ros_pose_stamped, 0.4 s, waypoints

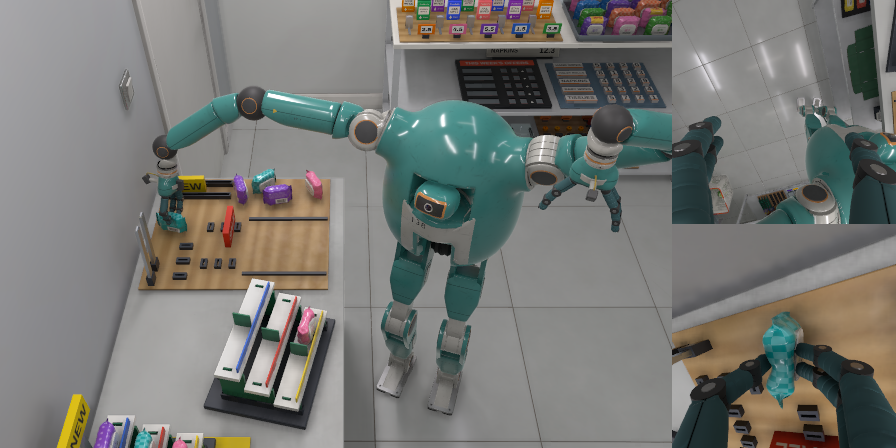R 244 -790 60, 25 3 -97, -96 -15 -26, 23, tips 0 -21 146, 12 20 147, -12 19 147. L 279 324 522, 0 0 -100, 0 -100 0, 126, tips 0 75 145, 12 -74 147, -12 -74 147. Base. Camera 1383 233 1543, -63 -27 -73, -37 93 -1
right_pose: {position: {x: 0.2445, y: -0.7900, z: 0.0600}, orientation: {x: -0.752, y: 0.646, z: -0.086, w: 0.096}}
right_gripper: {position: 0.0232}
right_thumb: {thumb_x: 0.0000, thumb_y: -0.0207, thumb_z: 0.1456}
right_index: {index_x: 0.0115, index_y: 0.0197, index_z: 0.1470}
right_middle: {middle_x: -0.0115, middle_y: 0.0195, middle_z: 0.1470}
left_pose: {position: {x: 0.2790, y: 0.3236, z: 0.5222}, orientation: {x: 1.000, y: -0.001, z: 0.000, w: 0.001}}
left_gripper: {position: 0.1261}
left_thumb: {thumb_x: 0.0000, thumb_y: 0.0751, thumb_z: 0.1454}
left_index: {index_x: 0.0115, index_y: -0.0741, index_z: 0.1465}
left_middle: {middle_x: -0.0115, middle_y: -0.0741, middle_z: 0.1465}
base: {forward: 0.0000, left: 0.0000, turn_left: 0.000}

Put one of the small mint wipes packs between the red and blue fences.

right_pose: {position: {x: 0.2457, y: -0.7866, z: 0.0819}, orientation: {x: -0.764, y: 0.633, z: -0.084, w: 0.098}}
right_gripper: {position: 0.0163}
right_thumb: {thumb_x: 0.0000, thumb_y: -0.0168, thumb_z: 0.1446}
right_index: {index_x: 0.0115, index_y: 0.0172, index_z: 0.1460}
right_middle: {middle_x: -0.0115, middle_y: 0.0170, middle_z: 0.1459}
left_pose: {position: {x: 0.2791, y: 0.3234, z: 0.5221}, orientation: {x: 1.000, y: -0.001, z: 0.000, w: 0.001}}
base: {forward: 0.0002, left: 0.0002, turn_left: 0.000}
